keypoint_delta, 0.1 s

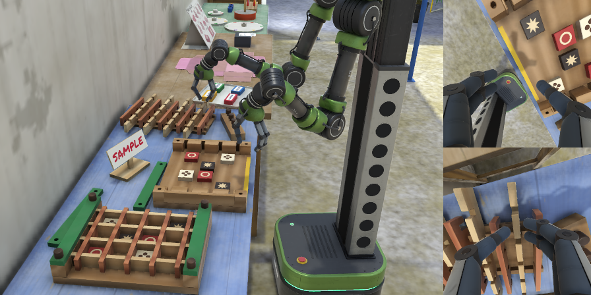R -74 827 2041, 0 100 -1, 97 0 -24, 20, tips 0 -19 145, 12 18 146, -12 18 147. L 96 742 1431, -3 100 -2, -79 -1 61, 59, tips 0 39 146, 12 -38 147, -12 -38 147. Base. Camera 914, 0 47 88, 100 -1 0

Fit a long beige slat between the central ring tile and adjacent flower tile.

R498501497505499500496499502t500500500i500500500m500500500 L498502497496500503504500498t500500500i500499500m500499500 B501501500
